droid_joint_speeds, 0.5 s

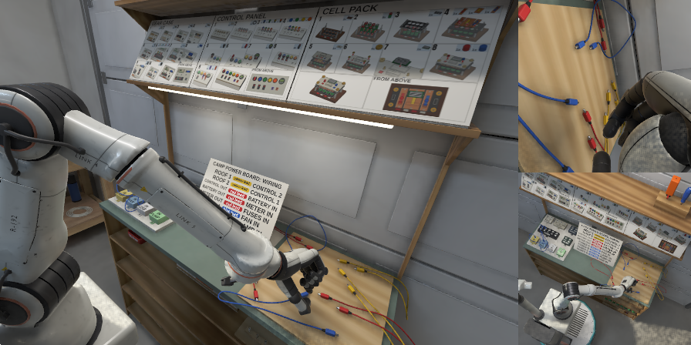R joints 54 12 122 -80 -25 21, 479 -455 100, 14 -60 -79, 97 24 0, 9, tips 24 45 154, 25 89 156, 9 61 105, -14 57 94, -30 55 85. Torso joints 489. Base. Camera 11 -547 662, 78 48 -40, 55 -83 6

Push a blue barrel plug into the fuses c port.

[0.09, 0.23, -0.10, 0.12, -0.61, -0.44, 0.93, 0.000, 0.000, 0.000, 0.000, 0.000, 0.000, 0.000, 0.000, 0.000, 0.000, 0.000, 0.000, 0.000, 0.000, 0.000, 0.000, 0.000, 0.000, 0.000]
